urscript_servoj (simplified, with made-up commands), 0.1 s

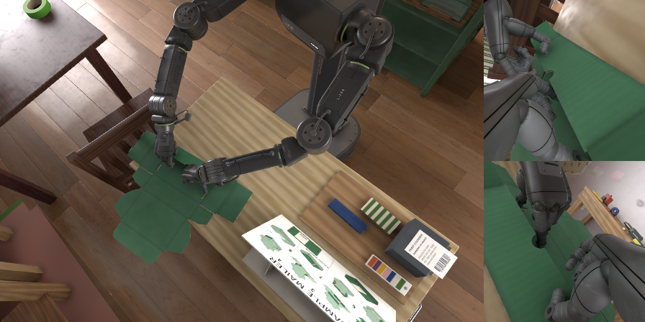R joints 77 19 -98 53 106 -26 -24, 683 -40 29, 15 15 -98, 68 71 21, 18, tips 15 18 88, 14 61 92, 5 36 63, -8 34 56, -18 33 50. L joints 71 20 -84 52 99 -40 -65, 676 70 10, 35 5 -93, -21 98 -2, 59, tips 11 11 102, 11 -85 104, 5 -37 62, -8 -33 56, -18 -33 50. Torso joints 673. Base. Camera 694 531 1071, -17 -36 -92, -77 63 -11
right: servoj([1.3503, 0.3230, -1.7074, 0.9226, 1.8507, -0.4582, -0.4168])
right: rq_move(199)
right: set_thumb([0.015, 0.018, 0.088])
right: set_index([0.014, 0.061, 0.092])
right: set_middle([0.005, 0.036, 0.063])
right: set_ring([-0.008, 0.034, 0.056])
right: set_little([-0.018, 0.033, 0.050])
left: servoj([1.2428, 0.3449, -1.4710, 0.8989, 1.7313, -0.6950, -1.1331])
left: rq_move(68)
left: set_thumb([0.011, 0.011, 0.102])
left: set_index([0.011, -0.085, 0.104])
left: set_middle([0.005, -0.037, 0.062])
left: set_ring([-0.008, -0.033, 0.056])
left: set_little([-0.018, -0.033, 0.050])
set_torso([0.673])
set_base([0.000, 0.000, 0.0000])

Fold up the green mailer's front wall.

right: servoj([1.3170, 0.2911, -1.6751, 0.8600, 1.8784, -0.4679, -0.4866])
right: rq_move(200)
right: set_thumb([0.011, 0.018, 0.093])
right: set_middle([0.005, 0.036, 0.062])
right: set_ring([-0.009, 0.034, 0.055])
right: set_little([-0.018, 0.034, 0.050])
left: servoj([1.2332, 0.3134, -1.4689, 0.8421, 1.7449, -0.7188, -1.1733])
left: rq_move(115)
left: set_thumb([0.015, 0.007, 0.103])
left: set_index([0.021, -0.075, 0.107])
left: set_ring([-0.009, -0.033, 0.055])
left: set_little([-0.017, -0.033, 0.051])
set_torso([0.671])
set_base([0.000, 0.000, -0.0001])
